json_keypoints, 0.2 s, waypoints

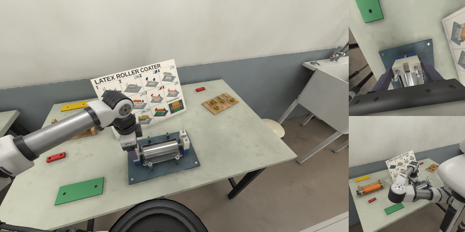R 579 53 100, 0 0 -100, 100 -1 0, 76. Base. Head -15 45. Camera 249 -21 580, 68 -19 -71, -27 -96 0
{"arm": {"points": [579.9, 52.7, 220.0, 531.5, 53.8, 100.3, 627.1, 52.6, 99.8]}, "base": [0.0, 0.0, 0.000], "head": [-0.268, 0.788]}

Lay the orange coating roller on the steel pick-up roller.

{"arm": {"points": [580.0, 53.6, 255.0, 531.8, 54.7, 135.2, 627.4, 53.6, 134.8]}}
